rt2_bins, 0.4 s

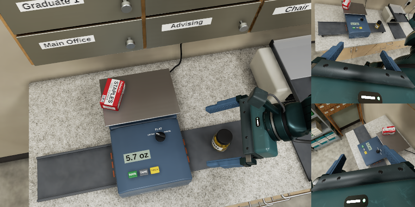R 354 -345 441, 65 36 -66, 50 -86 2, 110. L 320 56 392, 25 -76 -60, -93 -37 8, 110. Camera 347 -107 999, 24 -37 -90, -83 -56 1

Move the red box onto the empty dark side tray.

0 150 121 100 136 115 126 0 128 128 128 128 128 128 0
